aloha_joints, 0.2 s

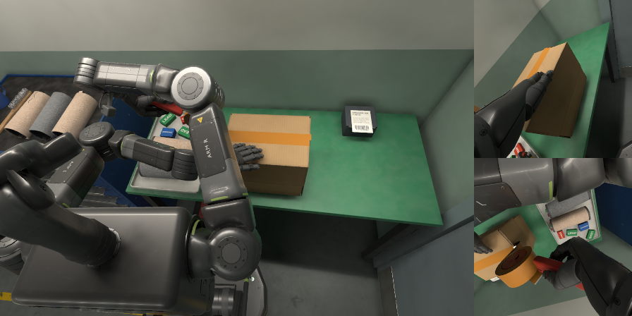R joints 113 -10 -98 67 91 -109 -35, 462 13 378, 35 -86 -37, 0 40 -92, 15, tips 21 30 124, 22 62 125, 5 59 125, -11 36 108, -15 24 84. L joints 78 -1 -89 114 41 -76 65, 296 -189 210, 6 -8 -99, -61 78 -10, 30, tips 56 -104 75, 27 -143 96, 5 -154 102, -17 -145 98, -39 -123 85. Torso joints 335. Base. Camera -99 -290 945, 53 12 -84, 3 -99 -12
[1.368, -0.012, -1.550, 1.990, 0.715, -1.334, 1.127, 0.31, 0.056, -0.104, 0.075, 0.027, -0.143, 0.096, 0.005, -0.154, 0.102, -0.017, -0.145, 0.098, -0.039, -0.123, 0.085, 1.972, -0.175, -1.715, 1.175, 1.582, -1.902, -0.616, 0.16, 0.021, 0.030, 0.124, 0.022, 0.062, 0.125, 0.005, 0.059, 0.125, -0.011, 0.036, 0.108, -0.015, 0.024, 0.084, 0.335, 0.000, 0.000, 0.000]

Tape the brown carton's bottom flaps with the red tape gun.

[1.367, -0.021, -1.553, 1.965, 0.756, -1.345, 1.116, 0.15, 0.055, -0.104, 0.075, 0.026, -0.143, 0.097, 0.003, -0.136, 0.118, -0.018, -0.144, 0.099, -0.039, -0.123, 0.085, 1.968, -0.196, -1.731, 1.141, 1.581, -1.928, -0.663, 0.01, 0.015, 0.065, 0.107, 0.020, 0.039, 0.116, 0.004, 0.049, 0.121, -0.011, 0.036, 0.107, -0.011, 0.024, 0.080, 0.335, 0.000, 0.000, 0.000]
